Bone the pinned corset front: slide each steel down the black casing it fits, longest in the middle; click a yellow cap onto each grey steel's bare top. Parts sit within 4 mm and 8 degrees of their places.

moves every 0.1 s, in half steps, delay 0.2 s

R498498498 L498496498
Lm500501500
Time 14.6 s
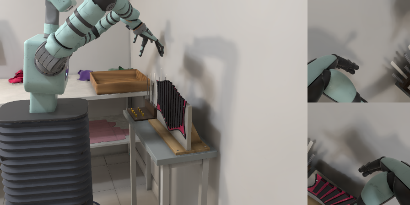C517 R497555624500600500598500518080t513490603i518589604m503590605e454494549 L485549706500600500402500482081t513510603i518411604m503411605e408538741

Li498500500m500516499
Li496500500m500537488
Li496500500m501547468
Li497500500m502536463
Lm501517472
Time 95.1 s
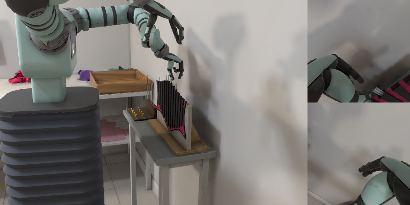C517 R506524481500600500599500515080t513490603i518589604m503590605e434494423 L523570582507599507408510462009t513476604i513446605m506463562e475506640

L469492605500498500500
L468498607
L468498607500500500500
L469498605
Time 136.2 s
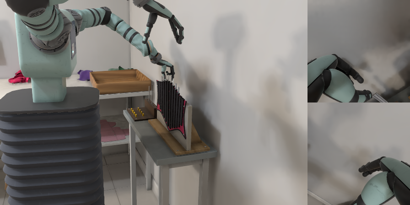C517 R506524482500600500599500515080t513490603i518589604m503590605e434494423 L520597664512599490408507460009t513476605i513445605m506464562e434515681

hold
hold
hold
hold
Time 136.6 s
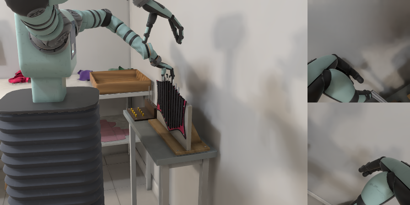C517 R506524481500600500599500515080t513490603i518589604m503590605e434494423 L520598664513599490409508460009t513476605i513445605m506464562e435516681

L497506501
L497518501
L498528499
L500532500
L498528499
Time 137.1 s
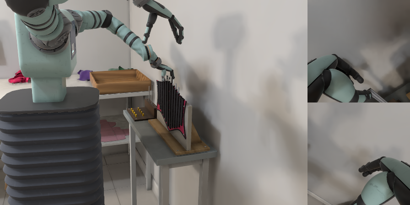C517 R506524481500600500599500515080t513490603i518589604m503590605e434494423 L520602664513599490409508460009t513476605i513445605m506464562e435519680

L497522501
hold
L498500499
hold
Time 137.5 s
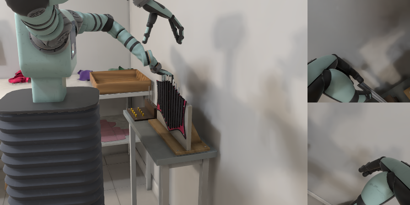C517 R506524481500600500599500515080t513490603i518589604m503590605e434494423 L520607664513599490409508460009t513476605i513445605m506464562e436522680

Lt500494500i500504500
hold
Lt500494500i501505500
Lt500494500i501505500
Lt500495500i501505500
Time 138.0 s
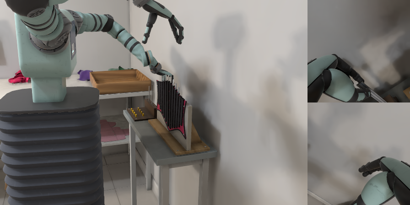C517 R506524481500600500599500515080t513490603i518589604m503590605e434494423 L520608664513599490409508460002t513471605i513449605m506464562e436522680

Lt500495500i500505500
Lt500495500i500505500
Lt500499500i501505500
Lt500495498i501503499
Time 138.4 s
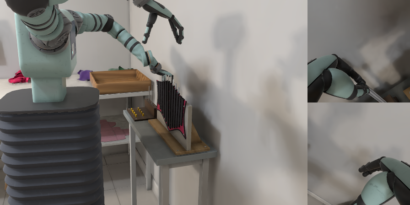C517 R506524481500600500599500515080t513490603i518589604m503590605e434494423 L520607664513599490409508460000t513467605i514454606m506464562e436522680

Lt500493497i501505497m500500497
L497492501i500504498e507490497
L497482501t501490498i501507498e500480500
L498460499m500500497
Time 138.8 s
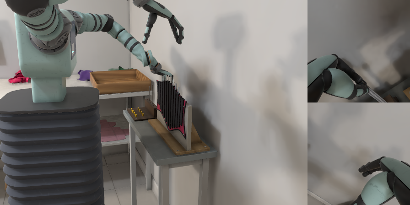C517 R506524481500600500599500515080t513490603i518589604m503590605e434494423 L520607664513599490409508460000t513466605i514455606m506463561e436522680

L498438499t501492498
L498416499
L498402496m500500498
L497394493
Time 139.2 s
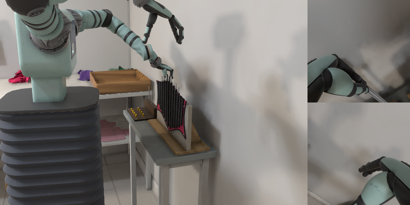C517 R506524481500600500599500515080t513490603i518589604m503590605e434493423 L520595664513599490409508460000t513465605i514455606m506463557e434513681

L498392489
L499394480
L500396471e487454494
L502400458
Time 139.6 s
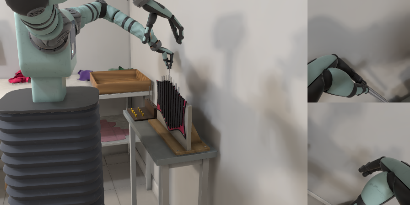C517 R506524481500600500599500515080t513490603i518589604m503590605e434493423 L520575662513599490409508460000t513465605i514455606m506463556e429504681

L503406446
L504414435502500501500
L506424424
L505436416502502501500
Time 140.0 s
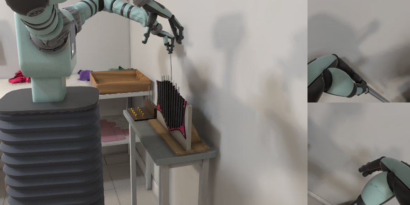C517 R506524481500600500599500515080t513490603i518589604m503590605e434493423 L521552650513599490409508460000t513465605i514455606m506463556e429494679

L505446409503502502500e547468467
L507456402e556466458
L509466399502500501500t502491497e559468453
L506476397
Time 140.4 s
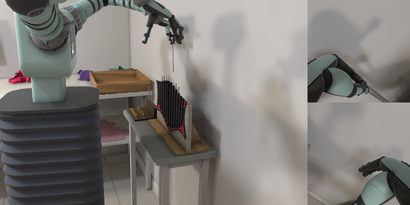C517 R506524481500600500599500515080t513490603i518589604m503590605e434493423 L522541633512599492408508461000t513465605i514455606m506463556e435489674

L506482397502500501500
L507488395503500499500
L507494395503500499500
L507496395
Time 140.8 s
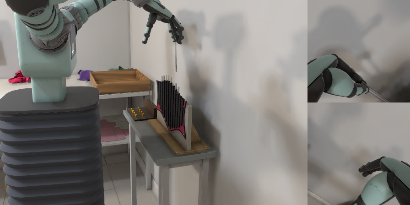C517 R506524481500600500599500514080t513490603i518589604m503590605e434493423 L525537607511599494408508461000t513465605i514455606m506463556e452482659

L507496395502500501500
L506498397
L504504396501502498500
L503510400503502499500
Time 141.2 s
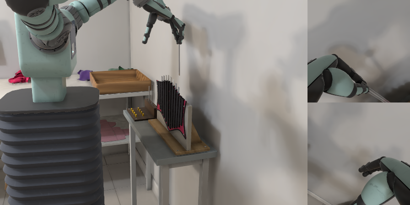C517 R506524481500600500599500514080t513490603i518589604m503590605e434493423 L527537584510599496408508461000t513465605i514455606m506463556e464478640

L504522410
L503532429
L501542452
L500542476
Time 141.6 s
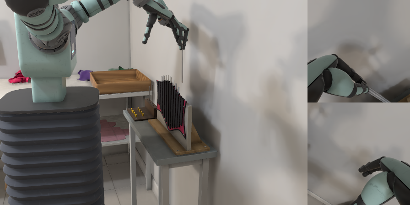C517 R506524481500600500599500514080t513490603i518589604m503590605e434493423 L528542564510600498408508461000t513465605i514455606m506463556e471480622

L497534493500500500500
L496518502
hold
L496498502
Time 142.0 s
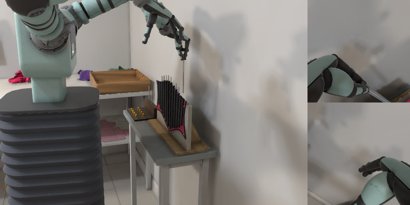C517 R506524481500600500599500515080t513490603i518589604m503590605e434493423 L529550560510600498408508461000t513465605i514455606m506463556e474484618

hold
hold
hold
hold
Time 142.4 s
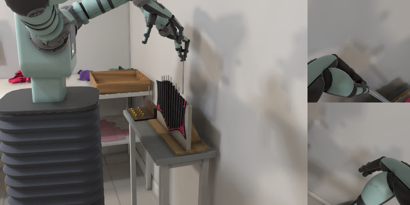C517 R506524481500600500599500515080t513490603i518589604m503590605e434493423 L529550560510600498408508461000t513465605i514455606m506463556e474484618

L498498506
hold
hold
hold
L487498501
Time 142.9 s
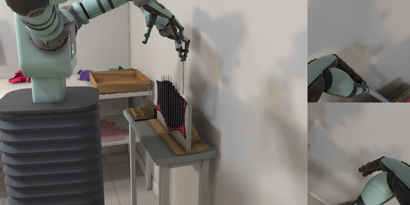C517 R506524481500600500599500515080t513490603i518589604m503590605e434493423 L529550561510600498408508461000t513465605i514455606m506463556e474484618

L480500501
L483502503
L492508504
L498514503
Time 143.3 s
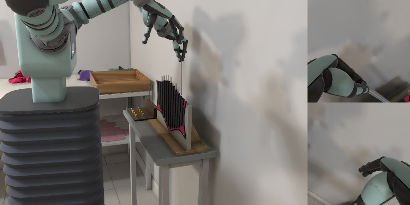C517 R506524481500600500599500515080t513490603i518589604m503590605e434493423 L526551561510599498408508461000t513465605i514455606m506463556e474483618

L498516503
L498516503
L498512503
hold
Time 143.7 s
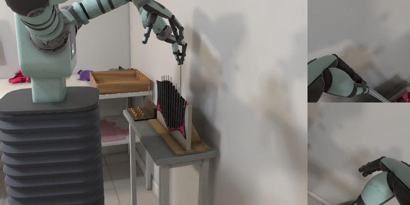C517 R506524481500600500599500515080t513490603i518589604m503590605e434493423 L526554561510600498408508461000t513465605i514455606m506463556e474485618

hold
L496496502
hold
L499498502
L503508502
L507522505
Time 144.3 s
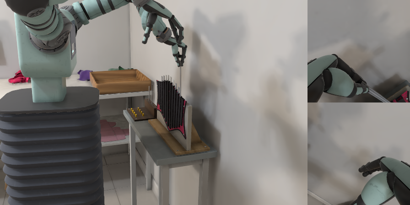C517 R506524481500600500599500515080t513490603i518589604m503590605e434493423 L526555561510599498408508461000t513465605i514455606m506463556e475486618

L507540507
L504556508
L502576508
L499586509
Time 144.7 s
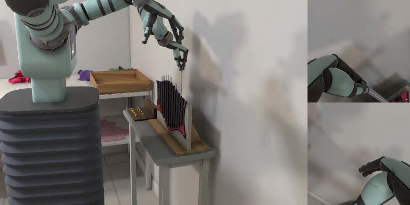C517 R506524481500600500599500515080t513490603i518589604m503590605e434493423 L528563562510600498408508461000t513465605i514455606m506463556e477492618

L496580509
L494564508e510540490
L495544507
L498524506
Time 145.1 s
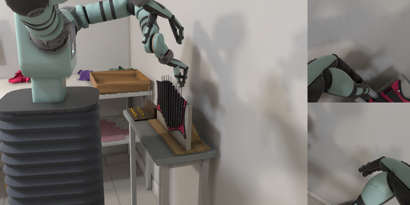C517 R506524481500600500599500515080t513490603i518589604m503590605e434493423 L528581563509600498408508461000t513466605i514456606m506463556e480502616

L498510503
L499502502
hold
hold
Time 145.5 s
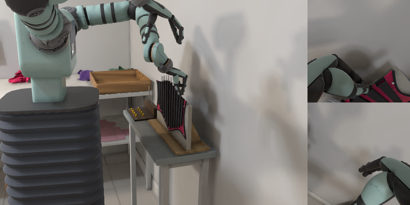C517 R506524481500600500599500515080t513490603i518589604m503590605e434493423 L528586564510600498408508461000t513466605i514456606m506463556e480505616

Lt501495499i500503499
Lt500501500i500499500
hold
Lt500501500i500498501
Lt500501500i499496501
Lt500502499i499495500
Lt500507499i499492500m500500502
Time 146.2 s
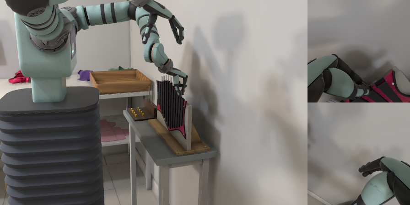C517 R506524481500600500599500515080t513490603i518589604m503590605e434493423 L528586564510600498408508461000t513469606i514456606m506463556e480505616

Lt500508499i499491499m500500504
Lt500506499i499493499m500500505
hold
hold
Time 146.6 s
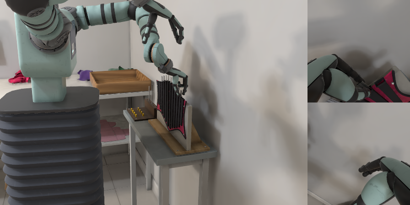C517 R506524481500600500599500515080t513490603i518589604m503590605e434493423 L528586564510600498408508461007t513475605i513447606m506464559e480505616

Lm499500502
L496490502
L497478501
L499462502
